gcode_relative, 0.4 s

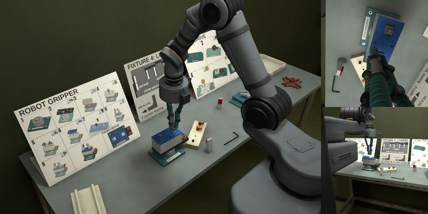R 536 -1 157, 1 -1 -100, 55 83 -1, 9. Base. Camera -95 592 884, 61 -52 -59, -65 -76 -1

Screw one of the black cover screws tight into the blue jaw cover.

G91 G1 X-0.6 Y8.8 Z-21.5 A0.4 B0.0 C0.8 S0.0
